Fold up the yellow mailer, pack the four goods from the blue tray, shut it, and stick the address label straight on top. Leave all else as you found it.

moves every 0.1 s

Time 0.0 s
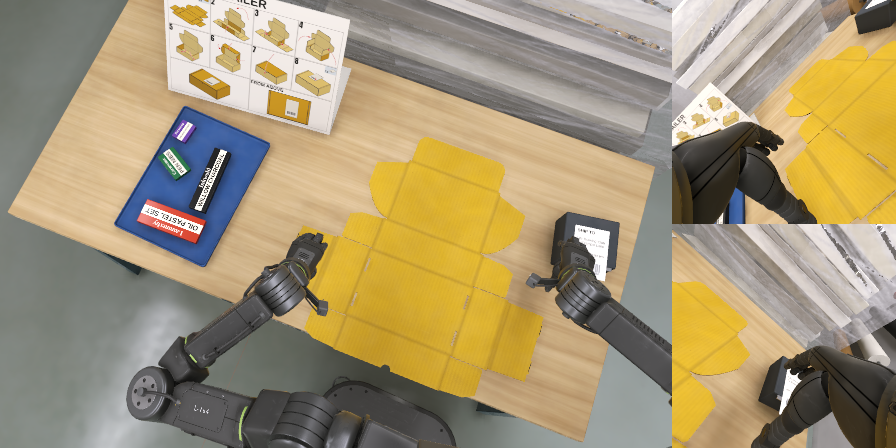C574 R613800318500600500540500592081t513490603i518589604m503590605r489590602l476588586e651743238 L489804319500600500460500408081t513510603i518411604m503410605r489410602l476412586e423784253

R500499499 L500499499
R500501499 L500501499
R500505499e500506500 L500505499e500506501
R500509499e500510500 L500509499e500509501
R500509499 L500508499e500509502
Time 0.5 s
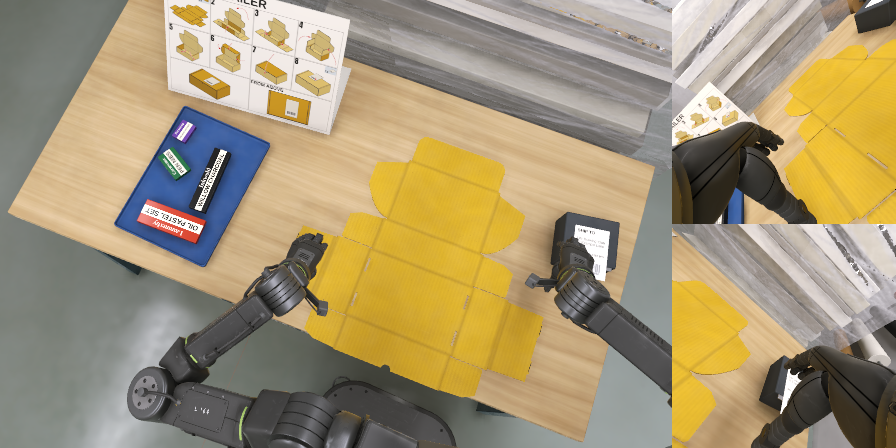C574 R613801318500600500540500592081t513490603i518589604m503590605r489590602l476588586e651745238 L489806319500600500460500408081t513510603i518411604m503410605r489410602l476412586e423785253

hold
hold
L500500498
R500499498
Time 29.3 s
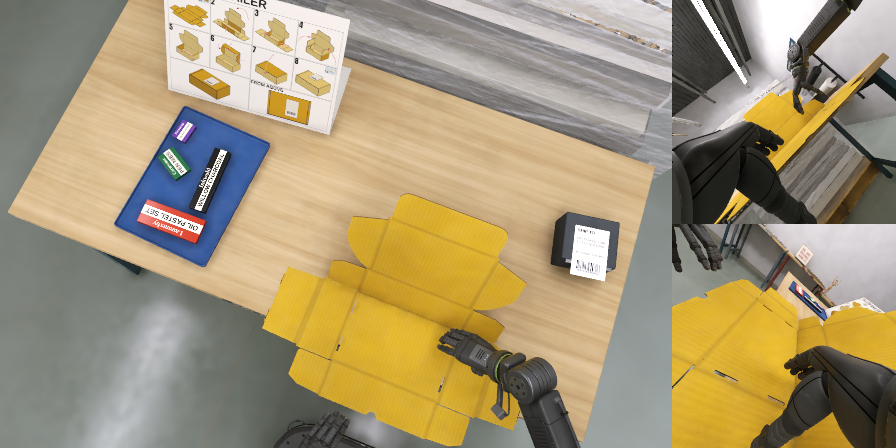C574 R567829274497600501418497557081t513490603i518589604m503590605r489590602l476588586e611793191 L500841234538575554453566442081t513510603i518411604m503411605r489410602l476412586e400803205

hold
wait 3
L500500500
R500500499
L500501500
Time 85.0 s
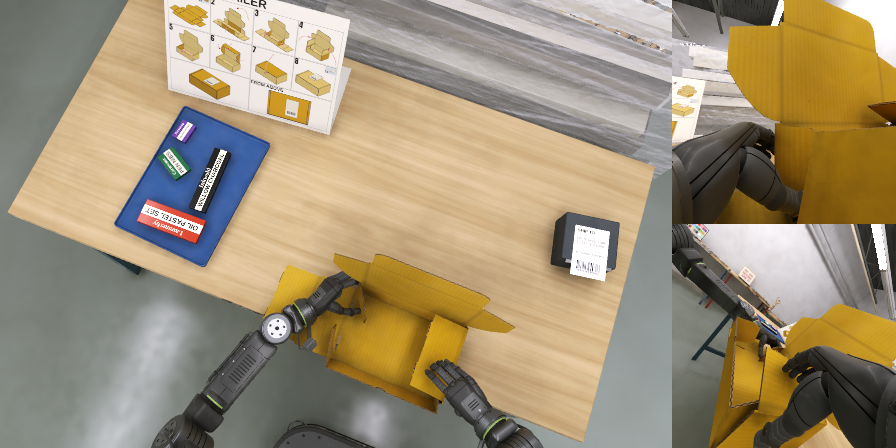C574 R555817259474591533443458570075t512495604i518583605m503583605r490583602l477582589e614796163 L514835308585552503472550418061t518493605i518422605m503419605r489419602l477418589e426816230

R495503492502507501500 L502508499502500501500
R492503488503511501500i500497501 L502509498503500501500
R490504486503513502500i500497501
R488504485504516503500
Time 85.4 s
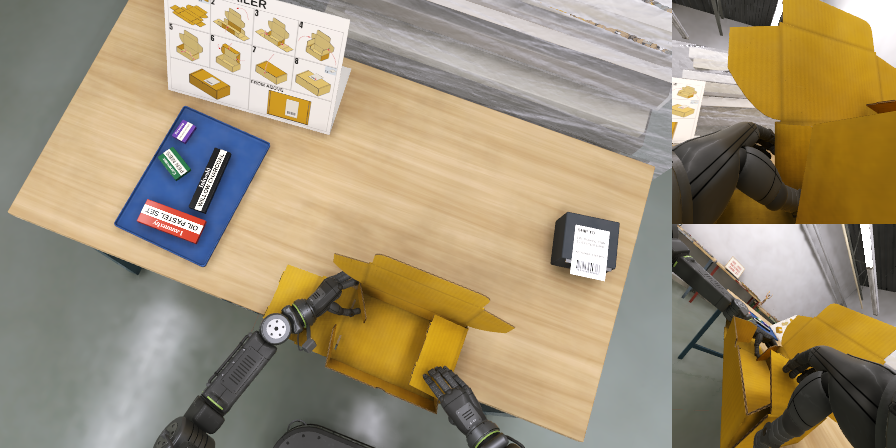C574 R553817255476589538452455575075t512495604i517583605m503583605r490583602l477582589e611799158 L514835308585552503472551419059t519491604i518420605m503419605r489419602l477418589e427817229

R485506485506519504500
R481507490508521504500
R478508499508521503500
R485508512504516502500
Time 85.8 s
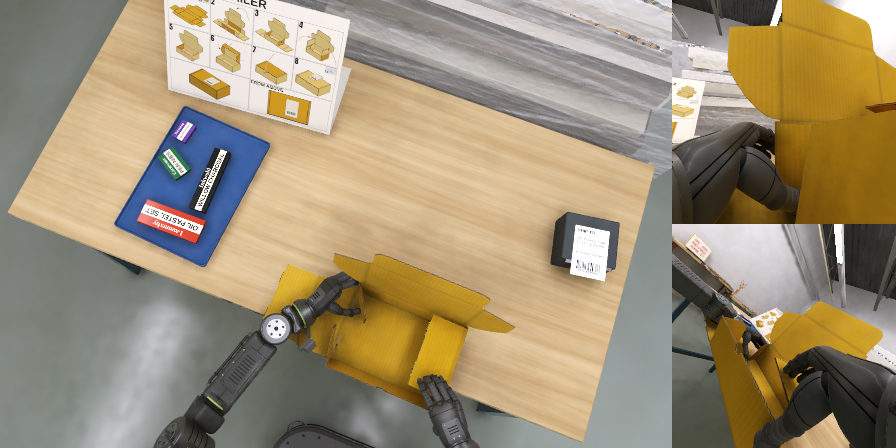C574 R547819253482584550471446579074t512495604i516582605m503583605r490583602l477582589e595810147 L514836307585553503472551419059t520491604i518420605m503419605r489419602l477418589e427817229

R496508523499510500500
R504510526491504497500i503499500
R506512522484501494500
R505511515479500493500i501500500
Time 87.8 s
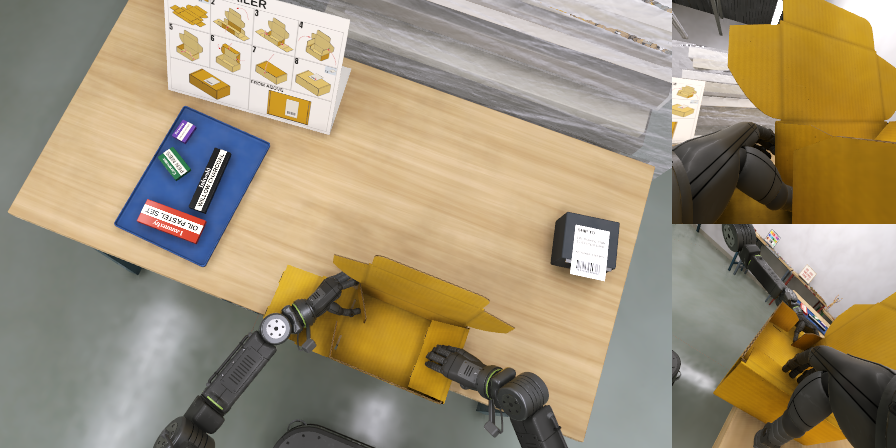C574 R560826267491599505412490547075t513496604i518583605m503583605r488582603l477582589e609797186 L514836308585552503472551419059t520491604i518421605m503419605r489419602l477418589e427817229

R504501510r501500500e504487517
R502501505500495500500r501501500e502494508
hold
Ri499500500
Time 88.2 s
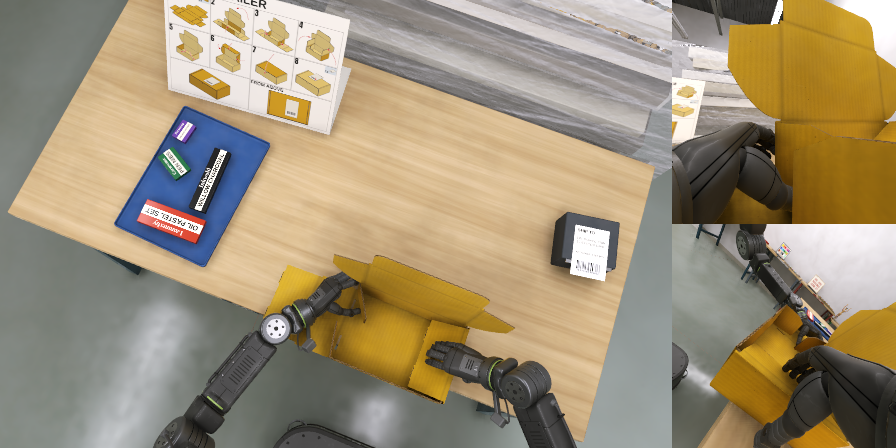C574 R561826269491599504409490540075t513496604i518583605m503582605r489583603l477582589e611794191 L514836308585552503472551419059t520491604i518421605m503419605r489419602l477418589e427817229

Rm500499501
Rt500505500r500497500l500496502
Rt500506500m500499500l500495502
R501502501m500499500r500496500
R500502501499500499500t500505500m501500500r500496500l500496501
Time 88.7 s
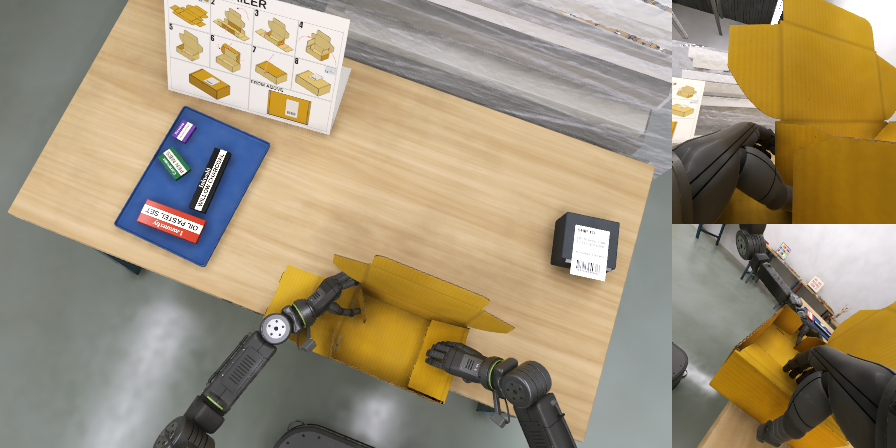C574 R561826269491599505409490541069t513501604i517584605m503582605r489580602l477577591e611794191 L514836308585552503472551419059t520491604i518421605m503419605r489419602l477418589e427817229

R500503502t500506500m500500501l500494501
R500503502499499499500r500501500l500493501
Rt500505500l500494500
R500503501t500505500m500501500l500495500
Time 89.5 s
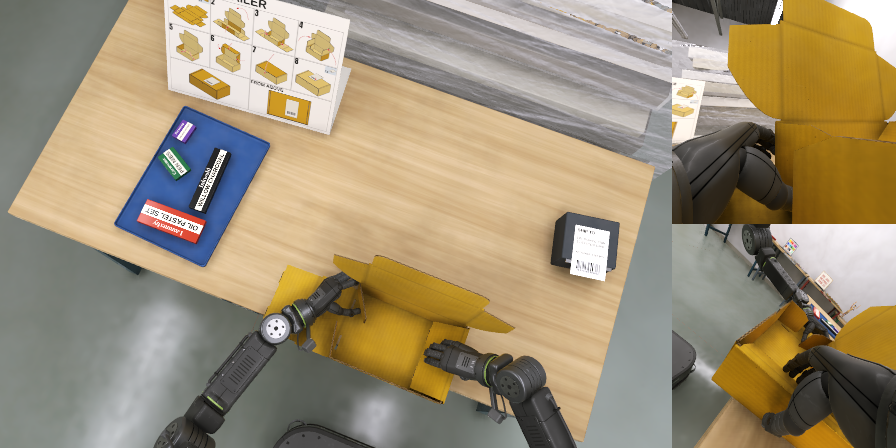C574 R560829269497600502407496538059t513512604i517583605m504584606r490581602l477564591e611792193 L514836308585552503472551419059t520491604i518421605m503419605r489419602l477418589e427817229

R503514499497496495500e499498506
R504513499498496497500t500503500e500498504
R503512499499496498500e501497503
R504511499499496499500t500502500e502496502
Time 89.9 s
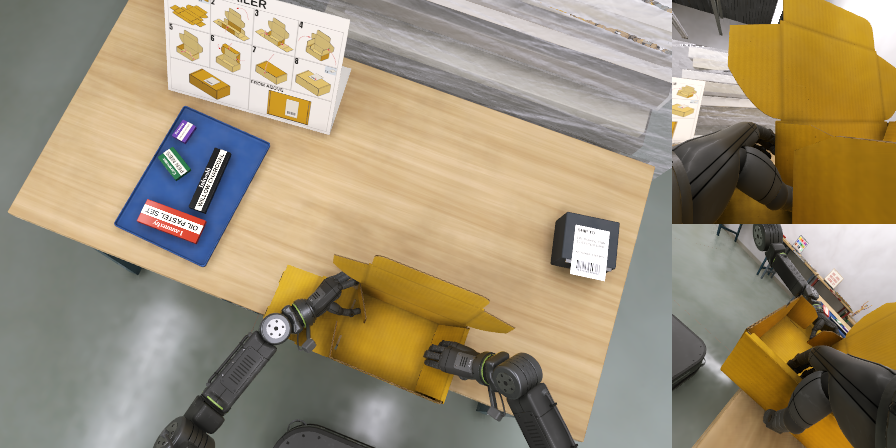C574 R561832269500600500406500533056t513515604i517583605m504584606r490581602l477568591e611791195 L514836308585552503472551419059t520491604i518421605m503419605r489419602l477418589e427817229

R503509499499496500500t500502500e502495502
R503507499499496500500
R503505499t499502500
R503504499500497500500
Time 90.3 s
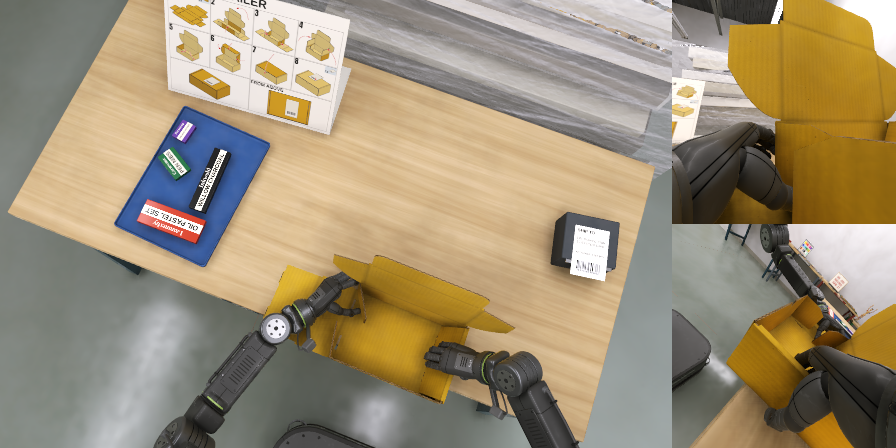C574 R562834269500600500404500530054t513517604i517583605m504584606r490581602l477568591e611789196 L514836308585552503472551419059t520491604i518421605m503419605r489419602l477418589e427817229

R503503499t500502500
R502503499t500502500
hold
Rt500502500
R501502500
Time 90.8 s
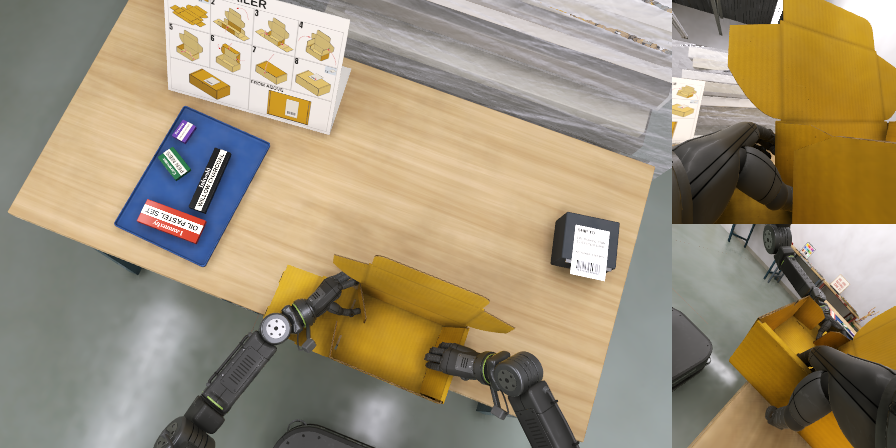C574 R562835268500600500404500528051t513520604i517583605m504584606r490581602l477568591e611790196 L514836308585552503472551419059t520491604i518421605m503419605r489419602l477418589e427817229

Rt500502500
hold
Rt500502500
hold
Rt500502500
hold
hold
Rt500502500
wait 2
Rt500502500
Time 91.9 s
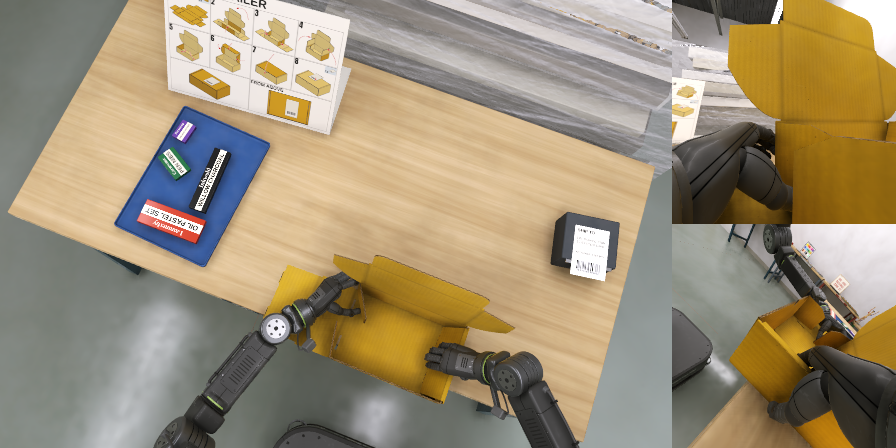C574 R562835268500600500404500528046t513525604i517583605m504584606r490581602l477568591e611790196 L514836308585552503472551419059t520491604i518421605m503419605r489419602l477418589e427817229

hold
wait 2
Rt499482500i501488500m500487500r500491500l501502501
hold
Ri500489500l501502500
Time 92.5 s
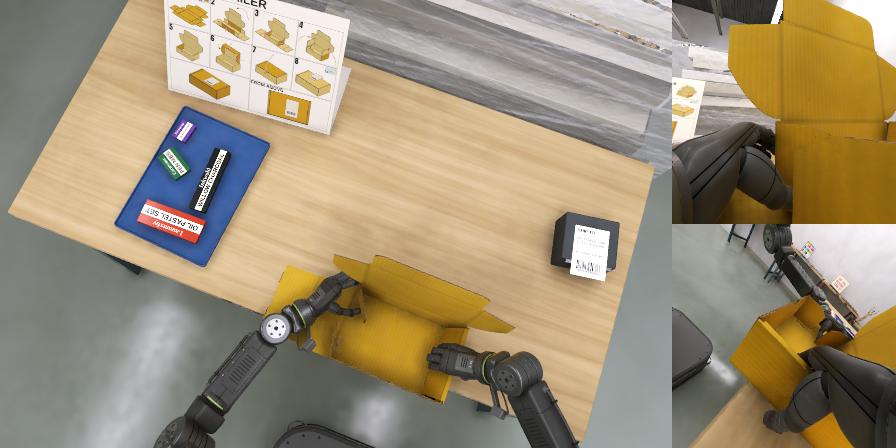C574 R562835268500600500404500528051t512512605i518575605m504574606r490573602l478571592e611790196 L514836308585552503472551419059t520491604i518421605m503419605r489419602l477418589e427817229

Ri500492499m500494499l500503500
R501499500r500499500
Ri500494499m500496499l499501500
Ri500495500
Rm499498500
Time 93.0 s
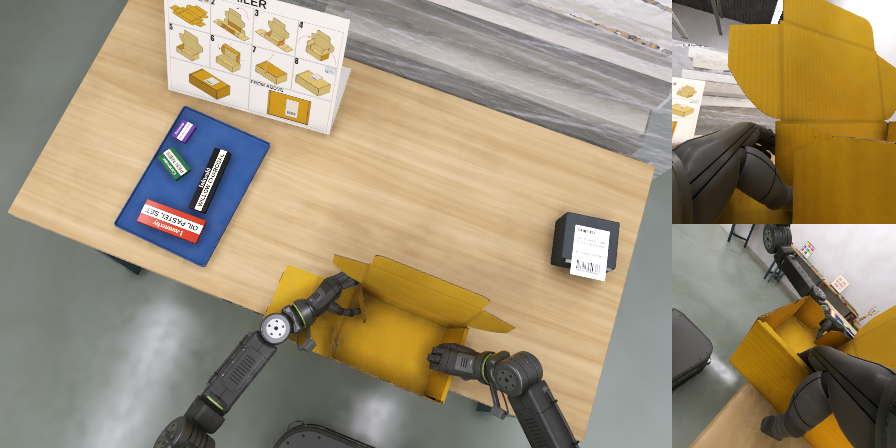C574 R562835268500600500404500528050t512508604i518571605m504570605r490571602l477573592e611790196 L514836308585552503472551419059t520491604i518421605m503419605r489419602l477418589e427817229

hold
hold
Rt501504500i500498500r500496500l500497500
Rt501505500i500499500m501500500r500495500l500496500
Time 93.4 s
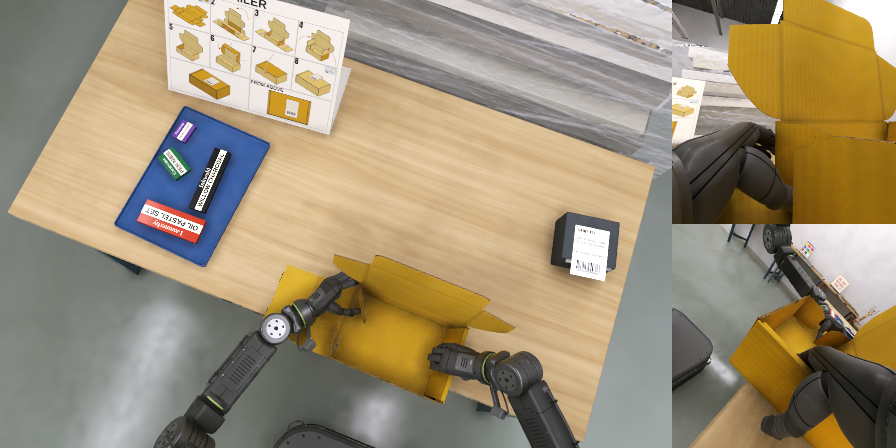C574 R562835268500600500404500528048t512510604i518570605m503570605r490569602l477571592e611790196 L514836308585552503472551419059t520491604i518421605m503419605r489419602l477418589e427817229

Rr500495500
Rt500504500r500495500l500497500
Rt500504500i500499500r500499500l500497500
Rt500504500l500497500
Rt500504500l500497500
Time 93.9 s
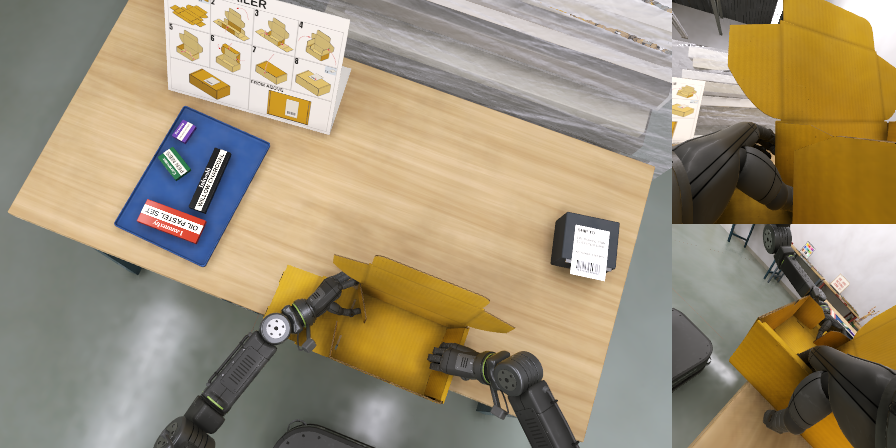C574 R562835268500600500404500528043t513515605i518571605m504570605r490567603l477566592e611790196 L514836308585552503472551419059t520491604i518421605m503419605r489419602l477418589e427817229

Rt500504500l500497500
Rt500504500l500497500
Rt500504500l500497500
Rt500503500l500496500
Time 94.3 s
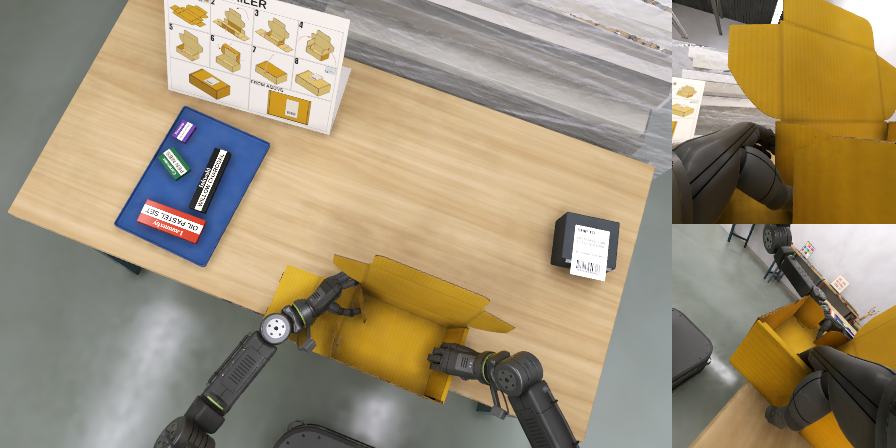C574 R562835268500600500404500528038t513520605i518571605m504570605r490567603l477563592e611790196 L514836308585552503472551419059t520491604i518421605m503419605r489419602l477418589e427817229

Rt500503500
Rt500504500l500501500
hold
Rt500503500
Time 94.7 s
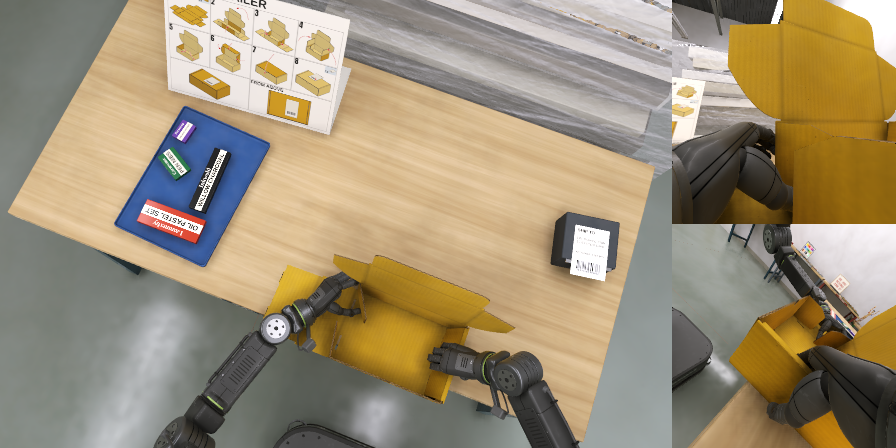C574 R562835268500600500404500528034t513524605i518571605m504570605r490567603l477562592e611790196 L514836308585552503472551419059t520491604i518421605m503419605r489419602l477418589e427817229

Rt499503500l500501500
hold
Rt500503500l500501500
Rt500503500l500501500
Rt500504500
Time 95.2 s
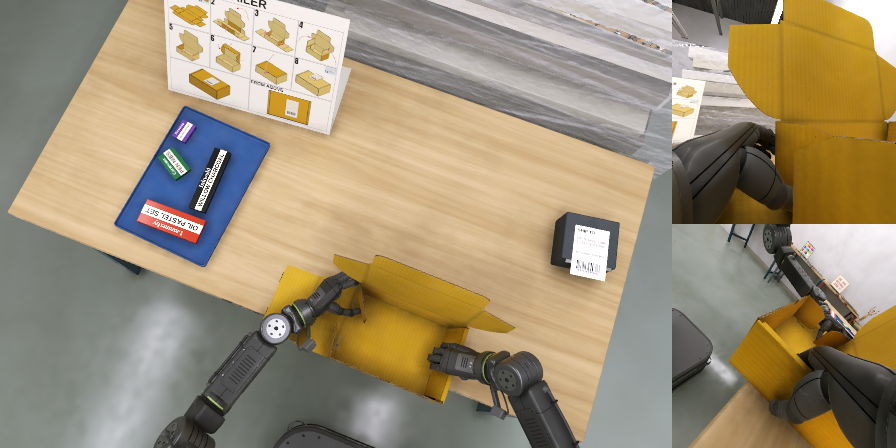C574 R562835268500600500404500528030t513528605i518571605m504570605r490567603l477564592e611790196 L514836308585552503472551419059t520491604i518421605m503419605r489419602l477418589e427817229

Rl500501500
Rt500504500l500502500
hold
Rt500502499i500497500m500499500
Rt502516493i500489500m500495500r500497499
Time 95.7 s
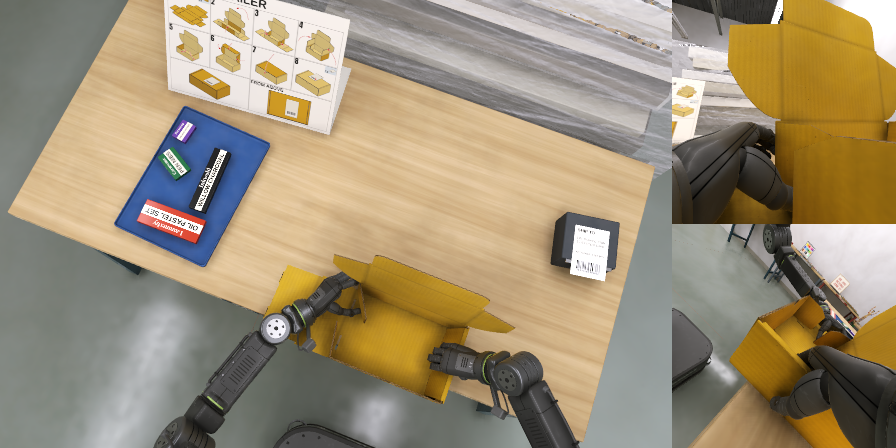C574 R563835268500600500404500528027t513531605i518571605m504570605r490567603l477566592e611790196 L514836308585552503472551419059t520491604i518421605m503419605r489419602l477418589e427817229

Rt504528485i499481498m500491499r500495499
Rt505532480i499479496m500489498r500494499
Rt504531481
Ri500479496r500494499
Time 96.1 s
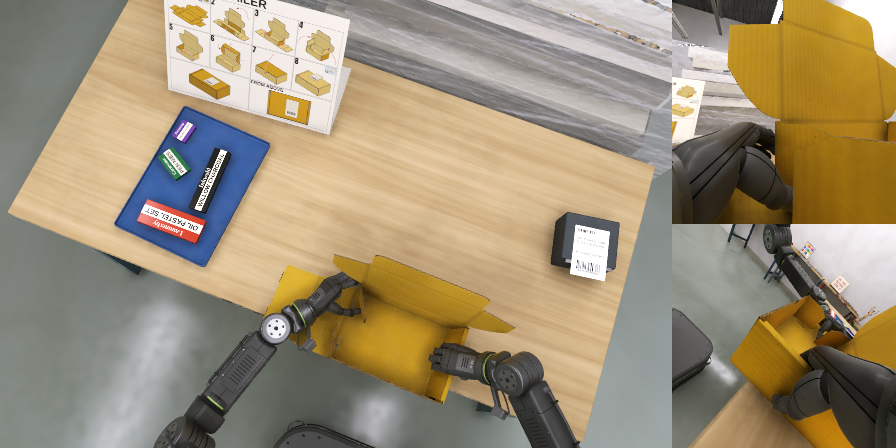C574 R563835268500600500404500528020t513534603i517567605m504566605r489565602l477566592e611790196 L514836308585553503472551419059t520491604i518421605m503419605r489419602l477418589e427817229

Rt504530482i500481496r500494499
hold
Ri499485497r500498500
Rm500496499r500501501
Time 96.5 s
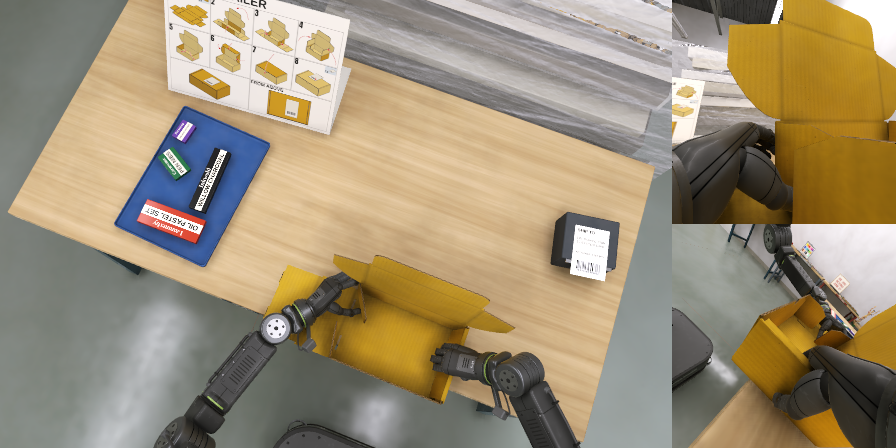C574 R563835268500600500404500528014t513536603i518563605m504562604r489561601l477566592e611790195 L514836308585553503472551419059t520491604i518421605m503419605r489419602l477418589e427817229

hold
Rt504525486i500488498m500497499r500501500
Rt501511495i500495499m500499499
Rt500499500i500501500m500501500r500499499
Rt500499500r500501500l500501500
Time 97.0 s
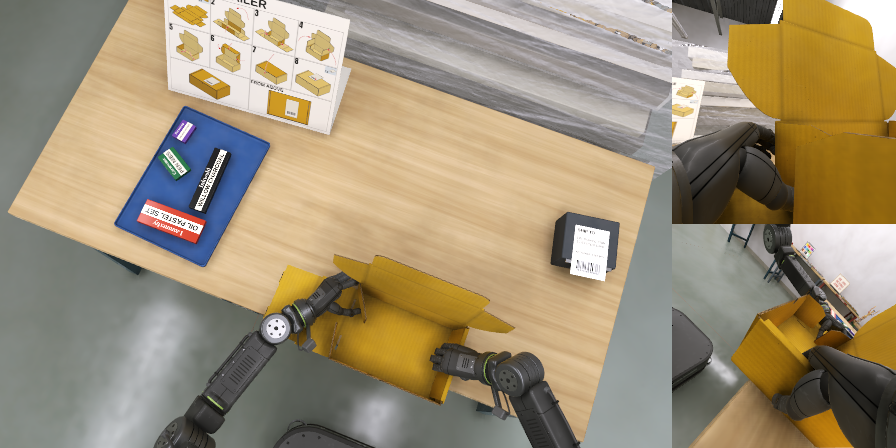C574 R563835268500600500404500528017t513533603i518563605m504563604r489562602l477566592e611790195 L514836308585553503472551419059t520491604i518421605m503419605r489419602l477418589e427817229

Rt500499500i500502500m500502501r500502500l500503500
Rt500500499i500503500m500503500r500503500l500503500
Rt500500499i500501500m500502500r500501500
Ri500499500m500499500r500499500l500499500
Ri500497500m500497500r500497500l500497500
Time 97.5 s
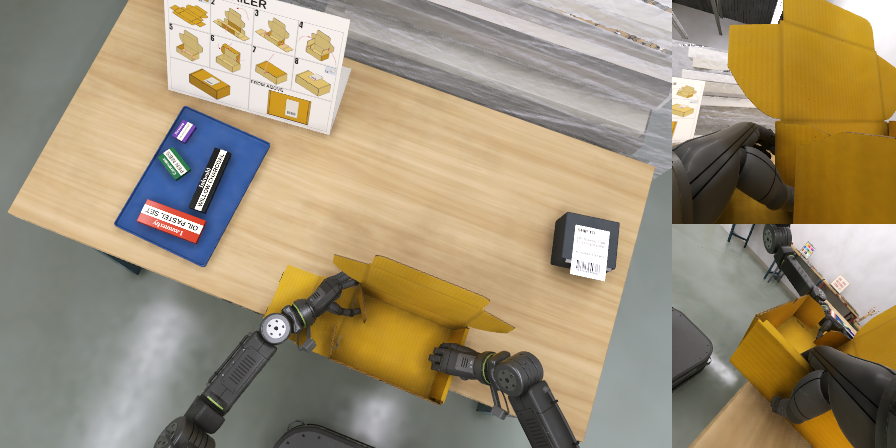C574 R563835268500600500404500528022t513531603i518565605m504565604r489564602l477569592e611790196 L514836308585552503472551419059t520491604i518421605m503419605r489419602l477418589e427817229

Rt500502499i500496500m500496500r500496500l500496500
Ri500496500m500496500l500496500
Ri500496500m500496500r500499500l500496500
Rl500496500
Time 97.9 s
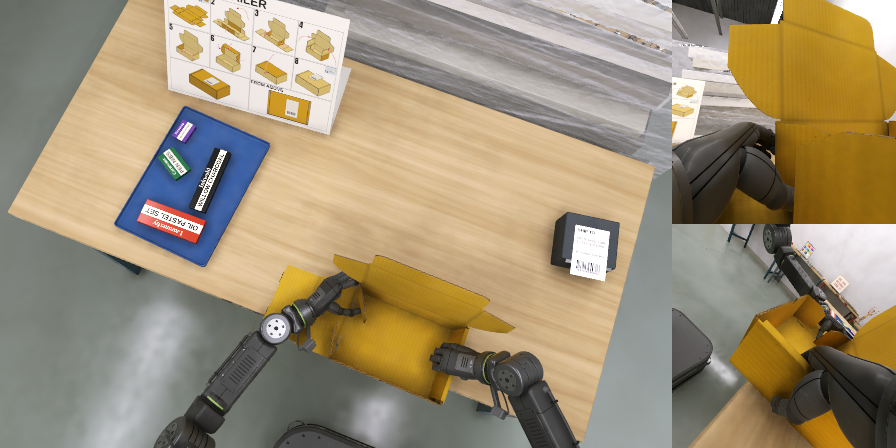C574 R563835268500600500404500528017t513531603i518561605m504560604r489560602l477563592e611790196 L514836308585552503472551419059t520491604i518421605m503419605r489419602l477418589e427817229

Rt500503500
Ri500497499
Rt500503499
Ri500497499
Rt500504498m500498499
Rt500504499i500496500
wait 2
R502499498i499496499
Ri499495499m500498499
Rt500505498
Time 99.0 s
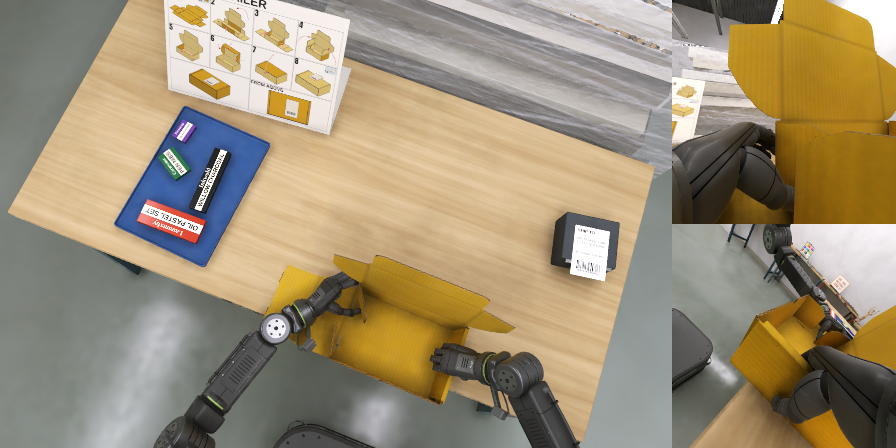C574 R563835268500600500404500528016t512532603i517561605m504560604r489560602l477561592e611790195 L514836308585552503472551419058t521491604i518421605m503419605r489419602l477418589e427817229

Rm500497499
hold
Ri500494499
Rm500496499
Ri501493498
Rt501503499i500494499m500499500r500498501l499498500
Rt502515494i500489498m500496500r500496501l499497500
Rt504527485i499483495m500493498r500496500 L503505499
Rt505529483i500481494m500491497
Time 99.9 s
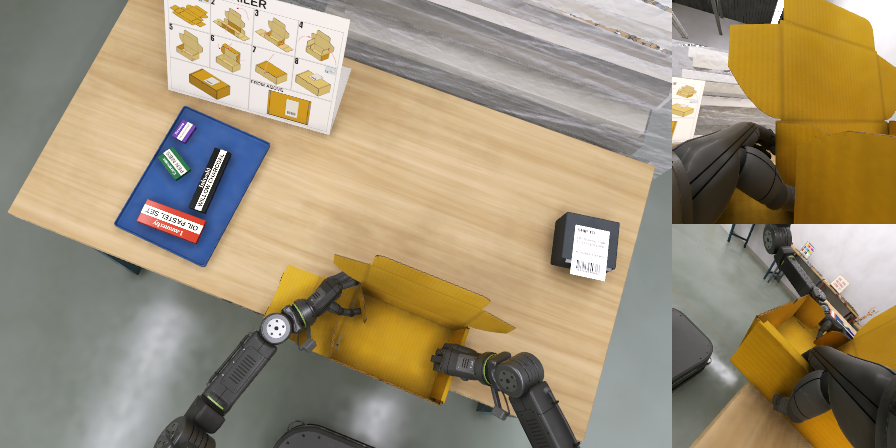C574 R563835268500600500404500528012t513534602i517559605m503559604r489558602l477558592e612789195 L514836308585552503472551419058t521491604i518421605m503419605r489419602l477418589e427817229

Ri500480494m500491497r501494498l500499500
Rt504526485r501494498
Rt504524486r500496499l500498500
Rt503525485i499485495m501495499l500497500
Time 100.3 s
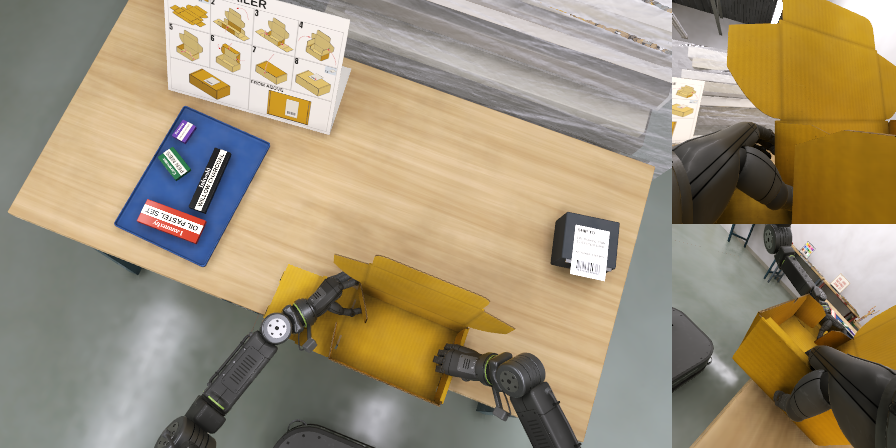C574 R564835268500600500404500528004t513538601i518554604m503554603r490553601l477557592e612789195 L514836308585553503472551419058t520491604i518421605m503419605r489419602l477418589e427817229

hold
Rt503526484i499484494m500494498r500498500
Rm500494498l500499500
Rr500497499
hold
R498501501t502521489i499487496m500496499
R497504501t502517492i500489497m500497499r501499500
R496507502t501515493i500491497
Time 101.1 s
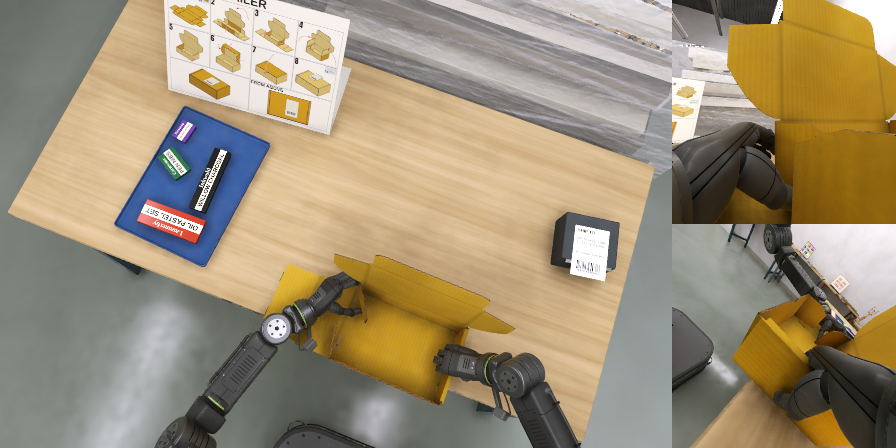C574 R563835268500600500404500528004t513537602i517554604m503553604r489552601l477555592e612790195 L514836308585552504472551419058t520490604i518421605m503419605r489419602l477418589e427817229

R495510502t501514494i500493498m500498499
R495512502t500512495m500499500
R495515502t500512495i500495499
R495514502t500512495i500497499m500501500r499500500
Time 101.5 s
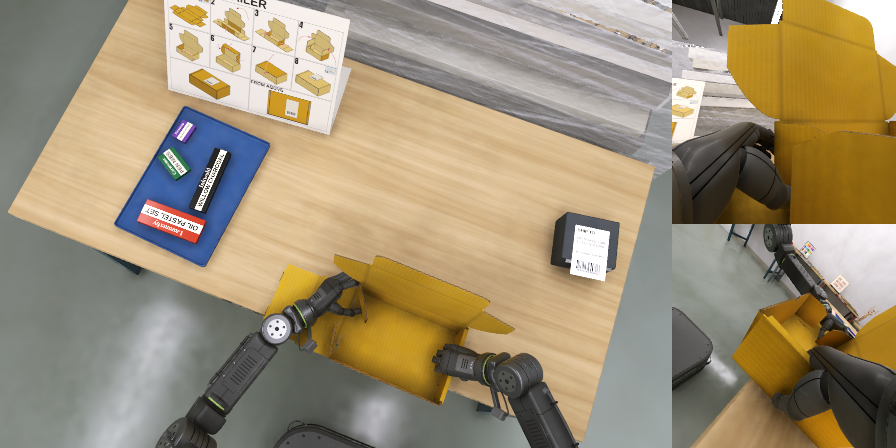C574 R563837268500600500404500529005t513534603i517552604m503552603r490552601l477555592e611790195 L514836307585552504472551419058t520490604i517421605m503419605r489419602l477418589e428817229

Ri500498500m500501500
Rt501514494i500497499
hold
Rt501514495
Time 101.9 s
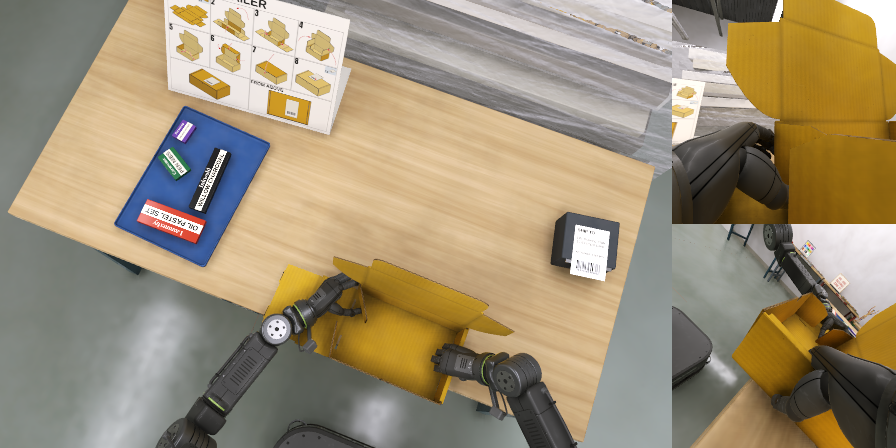C574 R563837268500600501404500529006t513533603i518551604m503553603r489552601l477555592e611791196 L514836307585552504472551419057t519490604i517421605m503419605r489419602l477418589e428817229

hold
R497509501t501514495 L500504502t491509500
R497506501 L491497506t497503500i500501500
R497503501t501514495 L478490512t500501500i500499500m500499500r500499500
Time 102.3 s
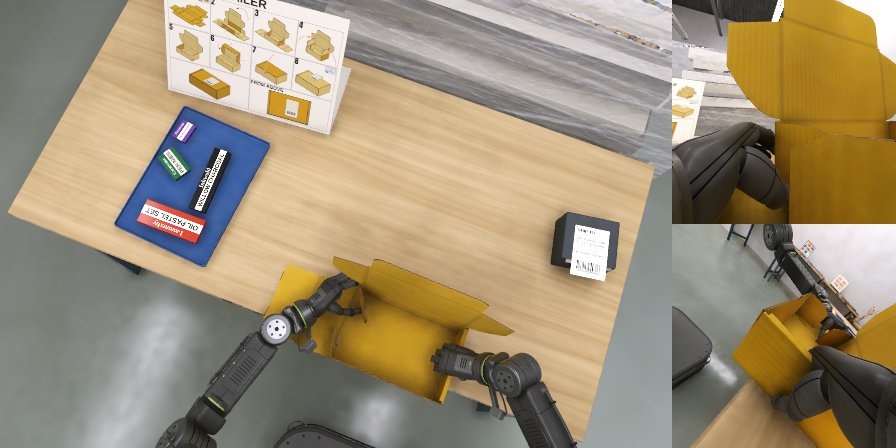C574 R563837268500600501404500529007t513533603i518551604m503553603r489552601l477555592e611791196 L514836308585553504472551419057t520490604i517421605m503419605r489419602l477418589e428817229

L458485516500500501500t499502500i500498500m500498500r500498500l500499499
R497503500 L443485515497500501500t501502500i500497500m500497500r500497500l500498499
Rt501512495 L436489503491500503500t499507501i500496500m500496500r500496500l500496498e451473499
L435493490485500506500t496510500i500498500m500498500r500498500l499497498e440462496
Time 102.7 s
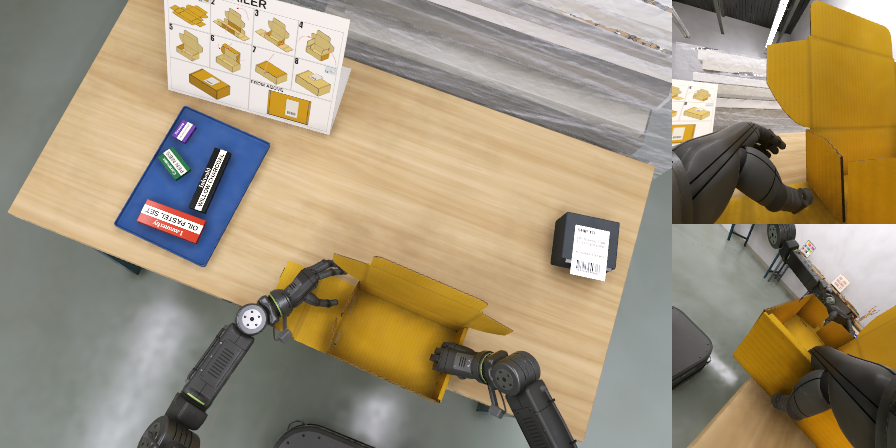C574 R562837269501600500404500528006t514534603i518552604m503553603r489552601l477555592e611791196 L499832312584554502471548417064t519493605i517418605m503416605r489416602l477417588e418812229

L436495480480500507500t495509500i500501500m500501500r500501500l499499500e435452495
L437496475477500508500t496505500i500501500m500503500r500503500l500502501e439447493
L438497473476500508500t497503500l500503502e446444492
L439498472476500508500l500502501e454445490
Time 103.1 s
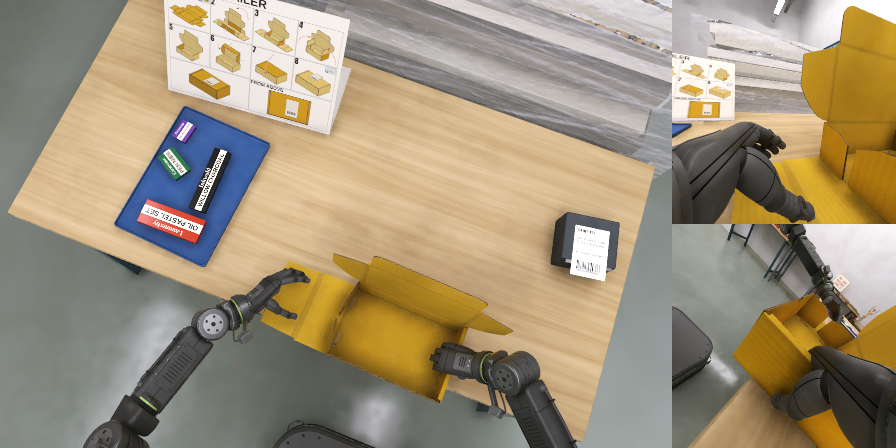C574 R562837269501600500404501529006t514534603i518552604m503553603r489552601l477555592e611791196 L478831305579560490469526409072t514502605i517418605m503417605r489417602l477417588e398796227

L439502470478500506500e463452485
L439508468480499503500
L440517466485497497500
L445523467490495493500
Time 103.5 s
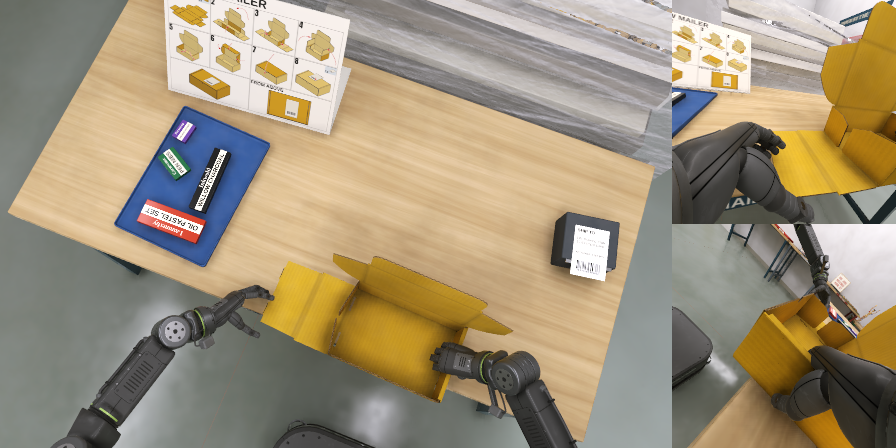C574 R562837269501600500404501529006t514534603i518552604m503553603r489552601l477555592e611790196 L458832295577559477469504405073t513503605i517418605m503418605r489417602l477419589e388784220

L461519475495495493500
L478512485
hold
Ri499495499l500499500 Lr498503501
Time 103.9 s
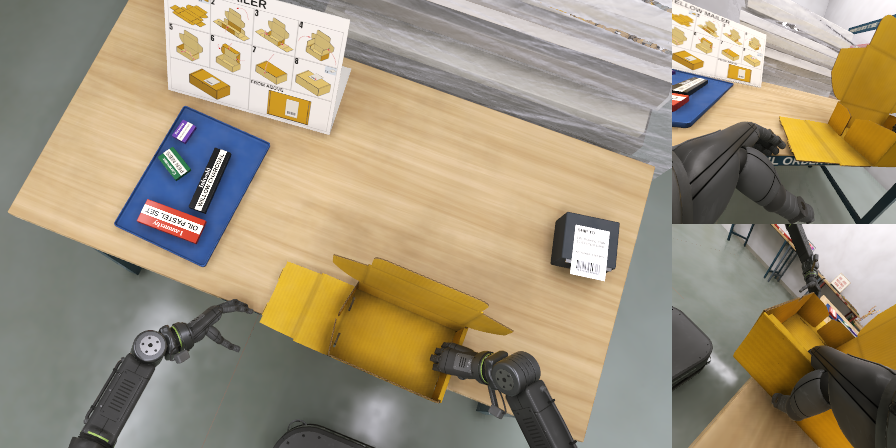C574 R562837269500600500404500529006t513534603i518553604m503553603r489552601l477555592e610791196 L449836289582554478473502404073t513503605i517418605m504418605r493414601l478419589e388788210

Lr495505501
Lt499501500r495504501l499501500
L499509499498500500500t499496500i500505500m499505500r495507501l500502501
L500518498498500499500
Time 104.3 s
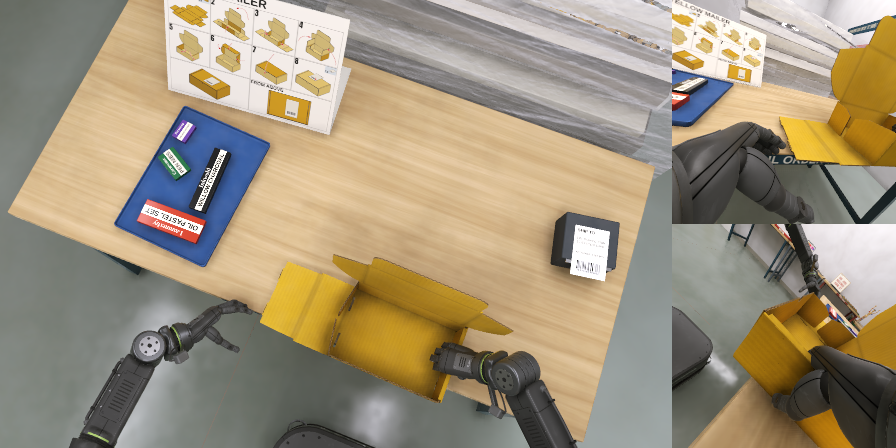C574 R562837269501600500404500528006t513534603i517553604m503553603r489552601l477554592e611791196 L449836289582553478473503404072t513503605i517419605m504418605r494414601l477422590e388788210

L505529496497500498500r495507501
L514538494496500498500t500498500m498502500r493508502
L525538490495501499500t501487500i500507500m497505500
R500501504t501511496 L500502504499500500500t501483500i500509500m498506500r493508503 B500500500
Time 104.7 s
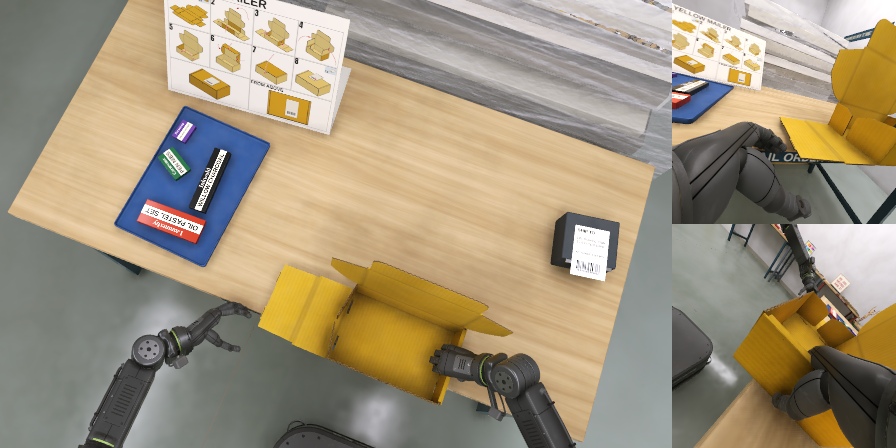C574 R562837268500600501404500528006t513535603i517553604m503553603r489552601l477554592e610791196 L449838288583552481474508404061t513496605i517424605m506421605r498411599l477421590e391793209

R500501504 Lt500490500i500505500m498504500r493508503
Lt500505500i500496500m498499500l500499500
Ri500494498m500499501 Lt499514499i500491500m499496500r493506502l500498499
R500501500500500500500 Lt500513499i500492500
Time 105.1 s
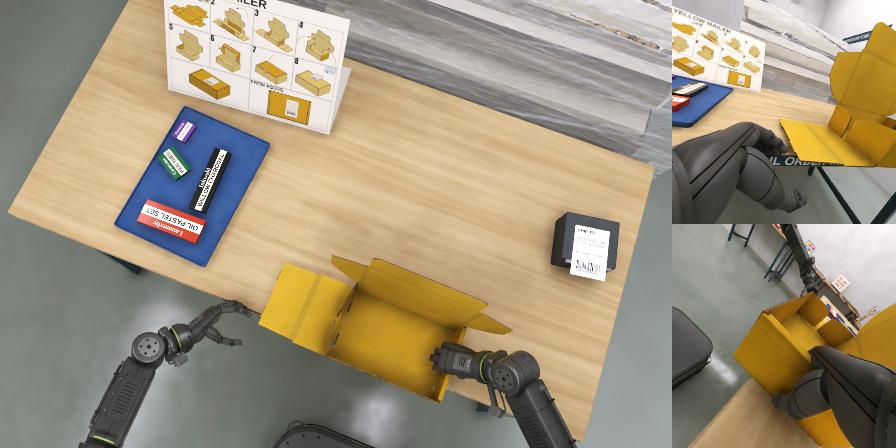C574 R562837269501600500404501528006t513535603i517553604m503553604r489552601l477554592e610791196 L449838290583552482473509404055t513492605i517425606m506424605r496416600l477421590e391793208

Rm500499500 Lr493505502
Rt501511496i500493498l500499500 Lt500502500i500501500m498499501r493507502l499500500
R499501499 L500502500i500501500m498500500r492509502
R498501498m500499500 L500497499i500501500r492510502
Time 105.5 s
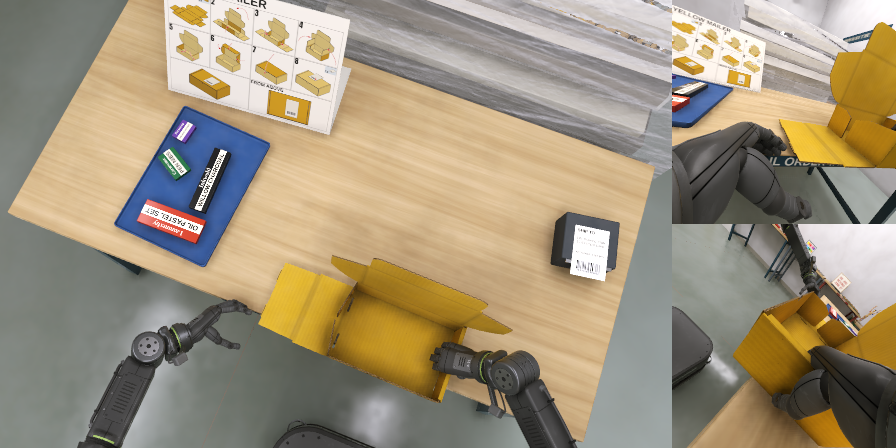C574 R562837269501600500404501528005t513535603i517553604m503553604r489552601l477553592e610790196 L449837290583552481473508404064t513499604i518422606m506423605r495417601l477423591e391792209

R497501498500499501500 L500494499r492511502
R496500497500498501500 L499493499r493511502
R495500496t501512495 L499491497m499500500r499500500
R495499495500498501500 L497494493r501496499
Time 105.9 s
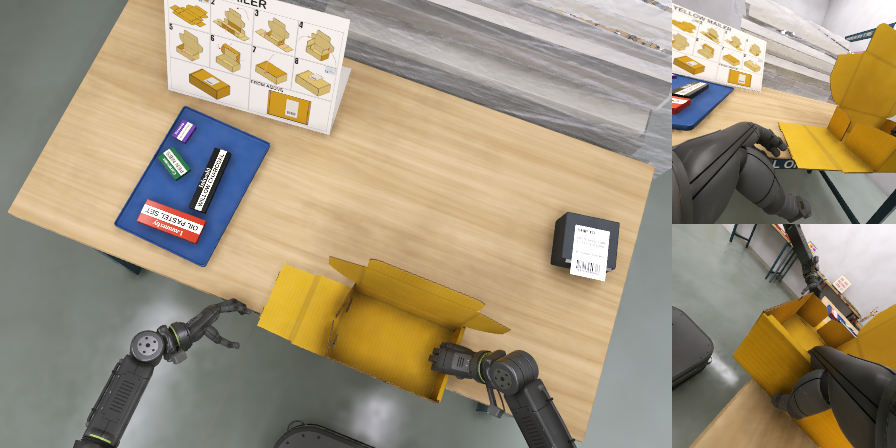C574 R561837269501600500404501527005t513535604i517552604m503553604r489552601l477553592e610791196 L449835290583552480473506404064t513499605i518422606m504423605r488427603l477423591e389790209

R497500496t501513495i500493498 L496497490r501495499
R498502497 L495498490r501497500
R499503498m500499499 L496499492
R500505499l500499500
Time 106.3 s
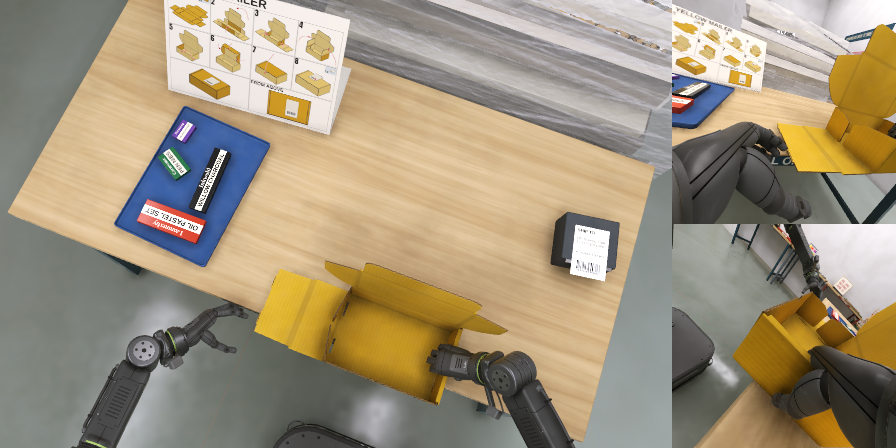C574 R560837268500600500403500526005t513535604i517552605m503553604r489552601l477553592e610791196 L447834287583552480473506404064t513499605i518422606m503423605r489422602l477423591e389789206

R500505499m500499500 Lr501500500
hold
hold
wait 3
L501499498
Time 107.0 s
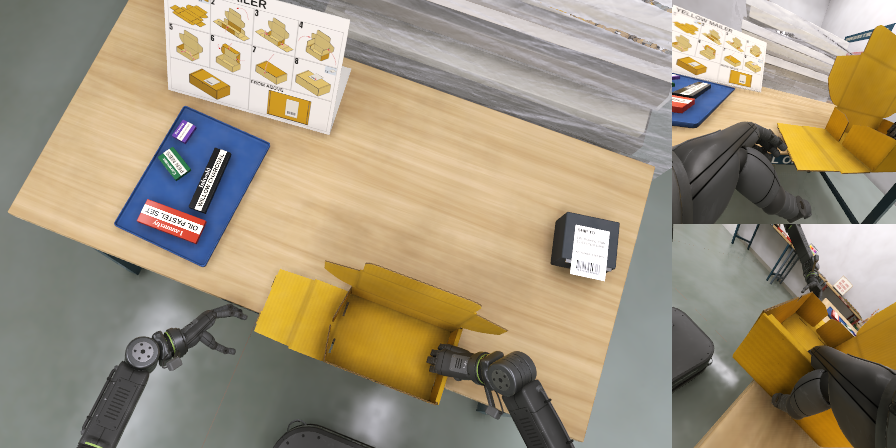C574 R560837268500600500403500526005t513535604i517552604m503552604r489552601l476552592e610791196 L447834287583552480473506404064t513499605i518422606m503423605r490422603l477423591e389789206

hold
hold
hold
L500501499499500500500
L500511496495498501500
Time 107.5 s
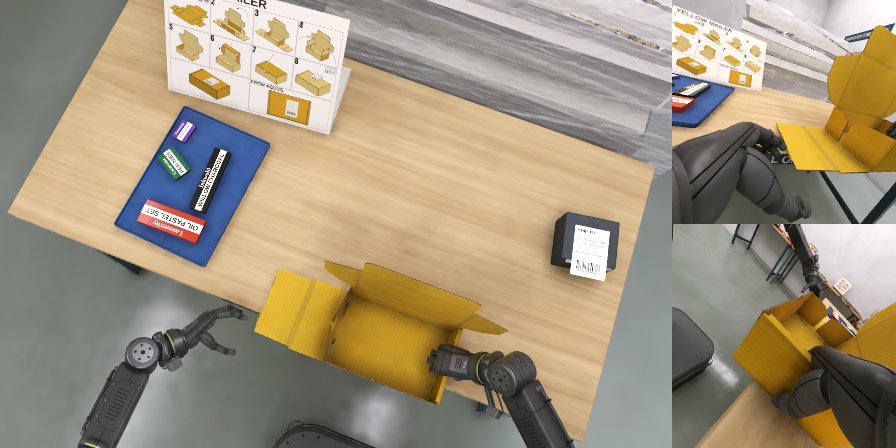C574 R560837268500600500403500526005t513535604i517552604m503552604r489552601l476552592e610791196 L447834286583552480473506404064t513499605i518422606m503423605r490422603l477423591e389789205

L500523493491496502500e499497503
L505534492491496501500
L513538491494498500500
L526529490498499499500
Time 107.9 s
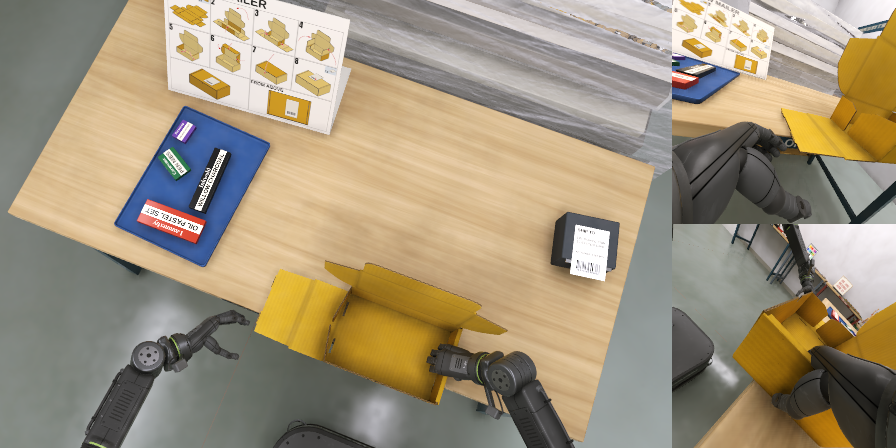C574 R560837268500600500403500526005t513535604i517552604m503552604r489552601l476552592e610791196 L448843284584550479477498403064t513499605i518422606m503423605r490422603l477423591e390791206

L535513488500500500500
L532489490504501502500
L523470494507503504500e487481501
L515462500511507505500e484476508
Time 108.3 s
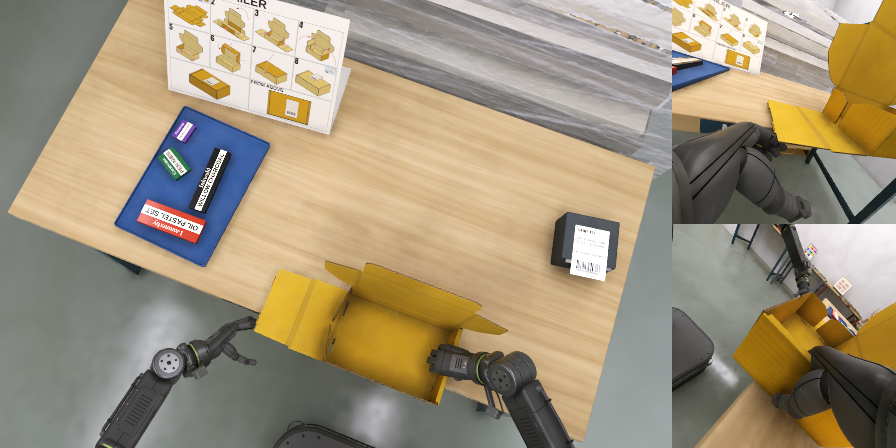C574 R560837268500600500403500526005t513535604i517552604m503552604r489552601l476552592e610791196 L458844281583552479476500403064t513499605i517422606m503423605r490422603l477423591e391792205

L513462506514512506500e487480515
Rt502513495 L514466510516516506500
L515470511517518507500
L515474511517518507500
